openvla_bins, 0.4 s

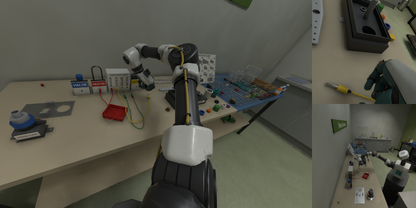R -69 -95 696, -22 67 71, 96 27 5, 12, tips 17 28 106, 18 66 107, 6 43 74, -10 40 66, -22 39 59. Base. Head -67 34. Camera 448, 17 -77 -61

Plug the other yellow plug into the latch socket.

142 130 126 129 144 127 31 128 128 128 128 128 128 128 128 128 128 128 128 128 128 128 128 128 128 128 128
